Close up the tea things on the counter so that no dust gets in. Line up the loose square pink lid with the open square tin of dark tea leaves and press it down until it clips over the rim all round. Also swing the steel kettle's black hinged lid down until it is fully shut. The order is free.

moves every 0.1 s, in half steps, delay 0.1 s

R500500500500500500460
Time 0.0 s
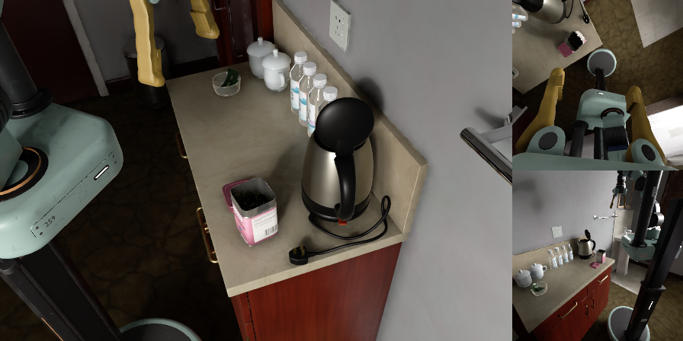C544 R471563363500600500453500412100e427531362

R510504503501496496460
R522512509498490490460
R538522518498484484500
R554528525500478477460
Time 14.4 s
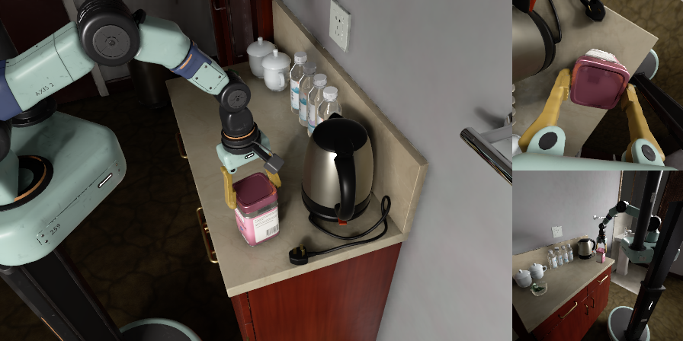C544 R485655391507600498411505455080e446561379

R499510498503500508500
R499510498501502504500
R500510500
R500512500500500500500
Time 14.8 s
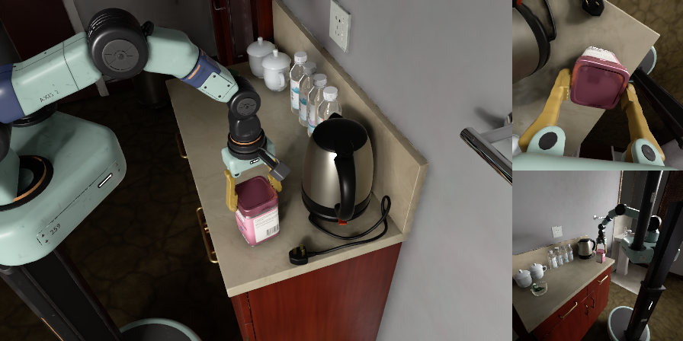C544 R485657391501600500411500455080e448565378

R500516500
R500520500
R500522500
R503502501
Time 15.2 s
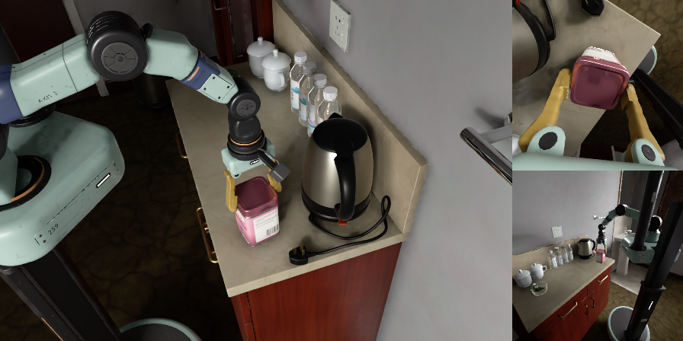C544 R485657391501600500411501455081e448566378

hold
hold
hold
R499502498
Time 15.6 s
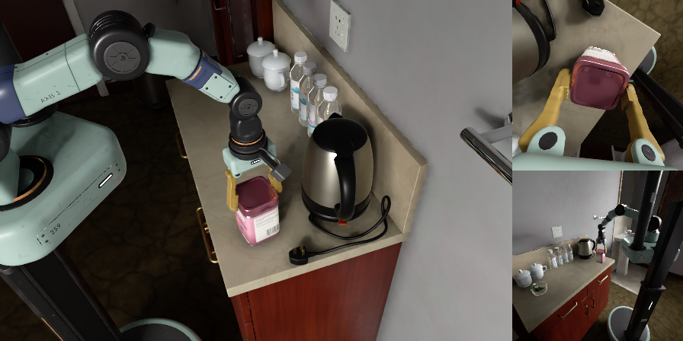C544 R485657391500600500411500455081e448565378

hold
R500502500501500502519
hold
hold
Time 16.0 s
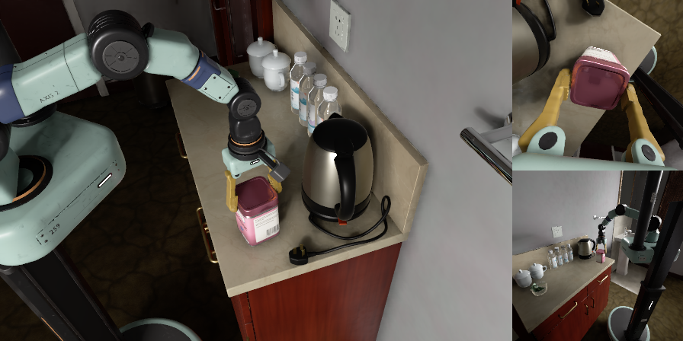C544 R485657391501600500411501455080e448565378

R498502501498500501500
hold
hold
R499496498
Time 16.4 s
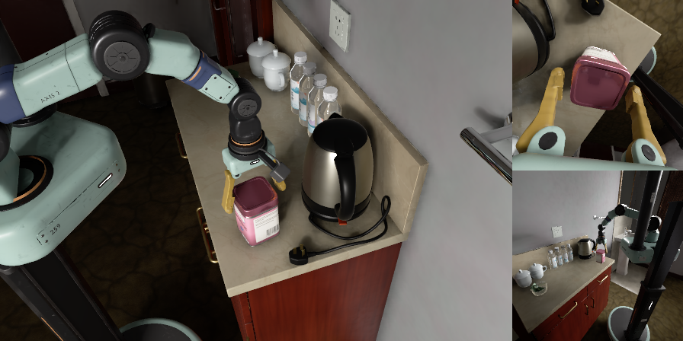C544 R485657391500600499411500455100e448565378

R499478498
R499458498
R495440498
R489428498
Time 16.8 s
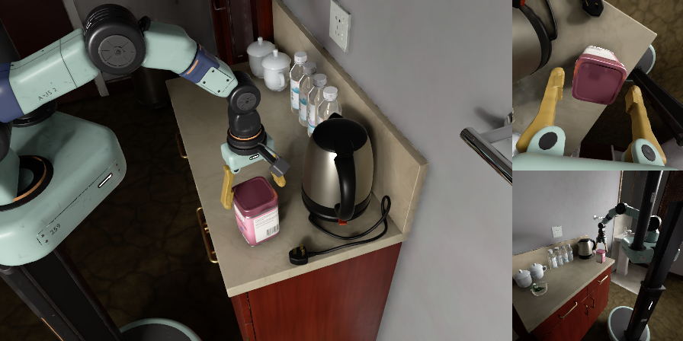C544 R485653391501600499411500455100e447562378

R486428497
R484436497
R486452497
R490468497
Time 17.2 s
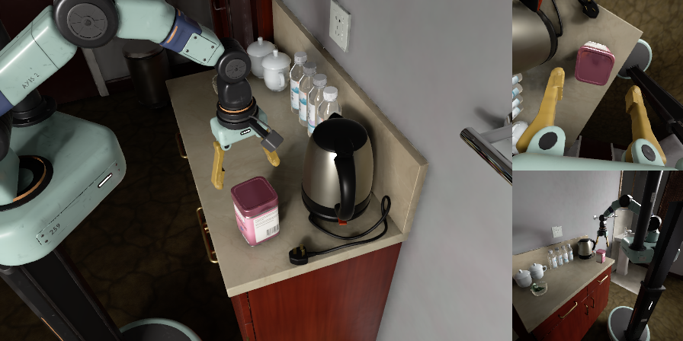C544 R482638390501600500411501455100e442551376

R497484499
hold
R500500500
hold
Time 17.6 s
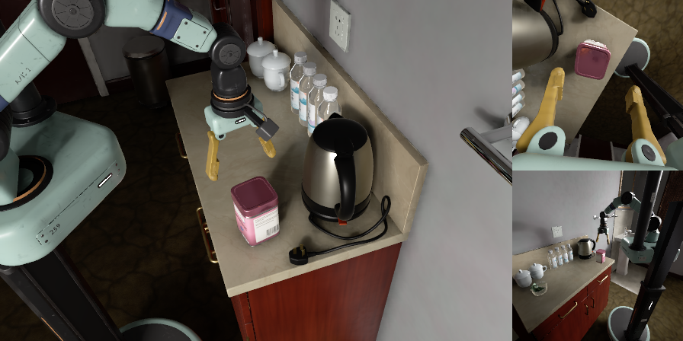C544 R481633390500600499411500455100e440548376

hold
hold
hold
hold
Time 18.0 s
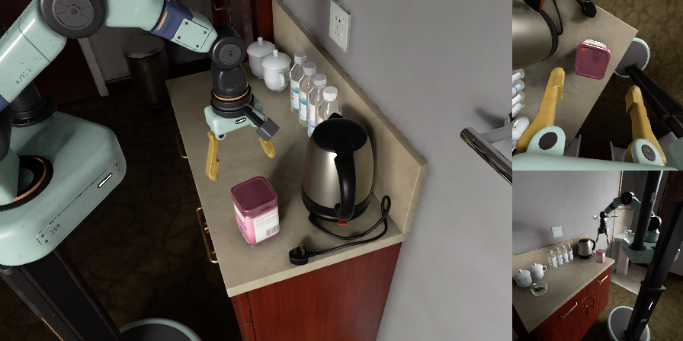C544 R481634390500600499411500455100e440549376

hold
hold
hold
hold
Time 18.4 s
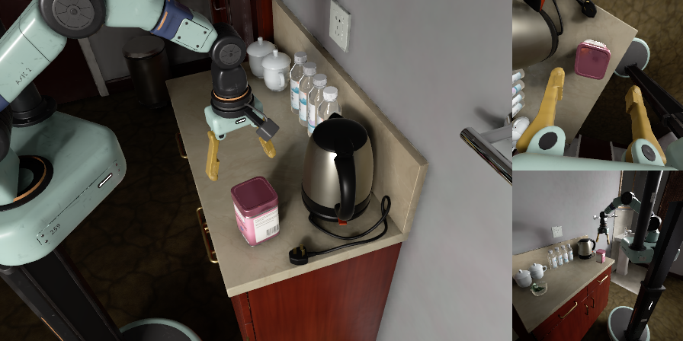C544 R481634390500600499411500455100e440549376

done
